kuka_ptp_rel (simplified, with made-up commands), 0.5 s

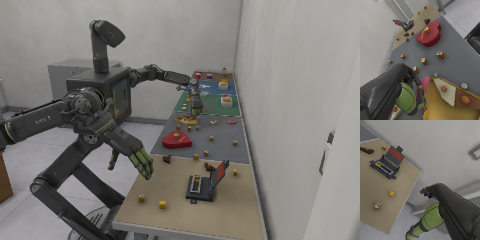R joints 98 116 -74 134 91 -74 20, 288 -422 203, 0 -1 -100, 100 -1 0, 96, tips 15 -12 123, 21 106 124, 4 106 125, -13 107 122, -28 104 102. L joints 51 83 -61 90 123 -70 -79, 392 419 41, 1 -1 -100, -27 96 -1, 2, tips 18 -34 106, 18 -58 108, 6 -45 62, -10 -43 56, -22 -42 51. Torso joints 352. Base. Camera 513 -1000 611, -13 92 -38, 99 15 3

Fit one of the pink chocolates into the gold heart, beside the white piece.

L: PTP_REL {A1 -0.83, A2 -0.43, A3 -0.36, A4 -0.72, A5 0.09, A6 0.78, A7 -1.04}
L: GRIP(0.5)
